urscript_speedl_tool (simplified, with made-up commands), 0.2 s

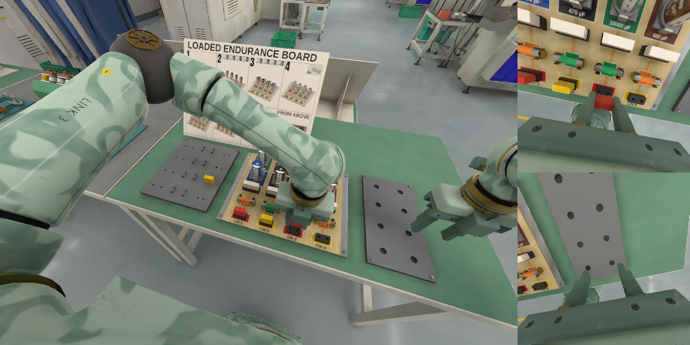R 374 393 170, 0 100 0, 95 0 -30, 49. L 93 436 210, 0 100 0, 96 0 -29, 30. Base. Head 17 50. Camera 496, 0 76 65, 100 0 0

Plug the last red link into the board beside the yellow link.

right: speedl(in_tool([0.000, 0.000, 0.000, 0.00, 0.00, 0.00]), a=5)
right: rq_move(141)
left: speedl(in_tool([0.005, 0.002, 0.008, 0.00, 0.00, 0.00]), a=5)
left: rq_move(255)
set_base([0.000, 0.000, 0.00])
set_head([0.00, 0.00])
